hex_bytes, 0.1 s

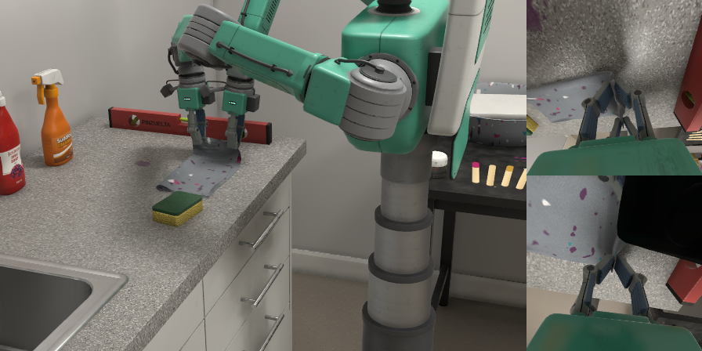R -80 674 1806, -13 99 -1, 35 5 94, 4. L -164 676 1839, 7 99 -8, 34 5 94, 3. Base. Camera 1628, -1 39 92, 100 2 0

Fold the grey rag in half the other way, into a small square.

8067497698028017F5F817E873C762800800800FE3800800800
